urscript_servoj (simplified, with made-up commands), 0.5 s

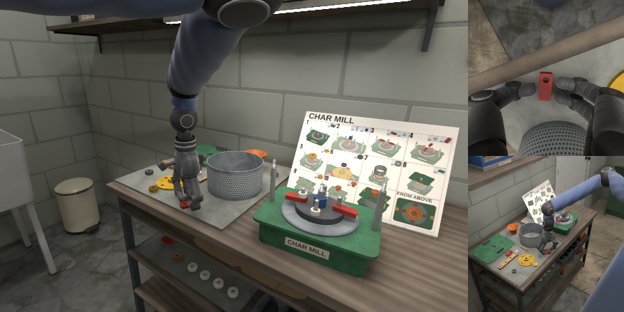R joints 93 33 -112 107 -69 -4 83, 703 -140 18, 0 0 -100, 18 98 0, 31, tips 0 -28 159, 15 26 160, -15 26 160. Torso joints 740. Base. Camera 351 -758 433, 61 71 -35, 76 -65 1
servoj([1.6161, 0.5756, -1.9633, 1.8679, -1.2070, -0.0766, 1.4562])
rq_move(203)
set_thumb([0.000, -0.028, 0.159])
set_index([0.015, 0.026, 0.160])
set_middle([-0.015, 0.026, 0.160])
set_torso([0.740])
set_base([0.000, 0.000, 0.0000])

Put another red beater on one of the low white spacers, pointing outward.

rq_move(227)
set_thumb([0.000, -0.021, 0.159])
set_index([0.015, 0.017, 0.160])
set_middle([-0.015, 0.018, 0.160])
set_base([0.000, 0.000, 0.0002])
